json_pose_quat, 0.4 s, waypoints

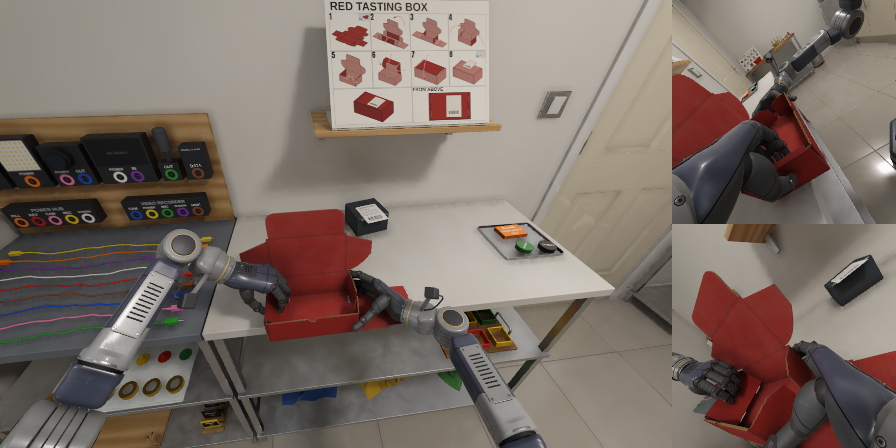R 537 -89 864, -2 99 -15, 100 3 5, 96, tips 15 -28 114, 21 124 113, 4 123 114, -12 118 115, -27 115 94. L 524 91 877, 0 -19 -98, -2 98 -19, 23, tips 15 -27 125, 21 -66 125, 4 -66 125, -12 -66 122, -28 -68 109. Base. Head -7 36. Camera 117 -9 1397, 81 -10 -58, -12 -99 0
{"right": {"position": [0.537, -0.089, 0.864], "rotation": [0.453, -0.516, -0.555, -0.469], "gripper": 0.096, "thumb": [0.015, -0.028, 0.114], "index": [0.021, 0.124, 0.113], "middle": [0.004, 0.123, 0.114], "ring": [-0.012, 0.118, 0.115], "little": [-0.027, 0.115, 0.094]}, "left": {"position": [0.524, 0.091, 0.877], "rotation": [0.002, 0.010, -0.996, 0.093], "gripper": 0.023, "thumb": [0.015, -0.027, 0.125], "index": [0.021, -0.066, 0.125], "middle": [0.004, -0.066, 0.125], "ring": [-0.012, -0.066, 0.122], "little": [-0.028, -0.068, 0.109]}, "base": [0.000, 0.000, 0.000], "head": [-0.120, 0.621]}

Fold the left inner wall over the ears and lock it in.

{"right": {"position": [0.536, -0.086, 0.854], "rotation": [0.481, -0.508, -0.532, -0.477], "thumb": [0.015, -0.028, 0.113], "index": [0.021, 0.122, 0.114], "little": [-0.028, 0.114, 0.095]}, "left": {"position": [0.525, 0.088, 0.848], "rotation": [0.001, 0.010, -1.000, -0.001], "gripper": 0.020, "thumb": [0.015, -0.030, 0.124], "index": [0.022, -0.066, 0.125], "middle": [0.003, -0.065, 0.125], "little": [-0.027, -0.068, 0.109]}}
